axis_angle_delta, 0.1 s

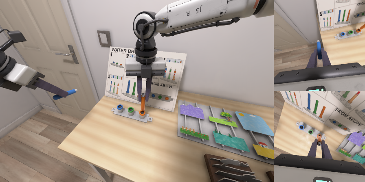R 461 -111 985, 0 0 -100, -17 -98 0, 18. L 526 215 1014, 41 -29 -87, -57 -82 0, 18. Base. Head -12 38. Camera 155 -18 1271, 77 -16 -62, -21 -98 0

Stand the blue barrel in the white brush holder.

right position: 0.0 0.0 -0.9; rotation: -0.28 -0.96 -0.06 0.3; gripper: 1.3
left position: 0.0 0.0 0.0; gripper: 1.4
base: 0.0 0.0 0.0
